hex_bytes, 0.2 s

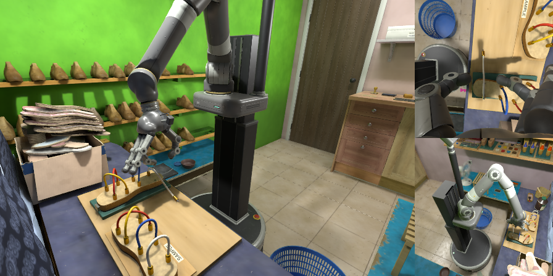R -146 344 673, 21 96 -18, -69 2 -72, 50, tips 0 -38 159, 30 125 157, 0 36 161, -30 122 159. Base. Camera 498, 1 36 93, 100 -3 0

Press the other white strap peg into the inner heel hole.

7B2800A2A81B7E471FAAB800800800800800800800800800800800800800800800
